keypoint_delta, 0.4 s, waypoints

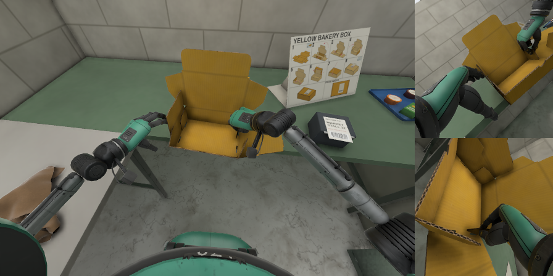R 119 454 396, 15 90 41, -82 -12 56, 0, tips 14 40 123, 17 50 125, 6 45 62, -10 43 56, -22 42 51. L -169 409 336, 33 77 55, -39 64 -66, 96, tips 15 10 124, 21 -99 126, 4 -104 125, -13 -105 121, -28 -103 103. Base. Head 4 46. Camera 504, -1 79 61, 100 1 0

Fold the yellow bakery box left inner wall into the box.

R500513498500502496500502496t515536479i509461471m500500501r500500500l500500500 L500501501502497503499503497t500499500i500506502m500500500r500500500l500500500 B501500500 E499500
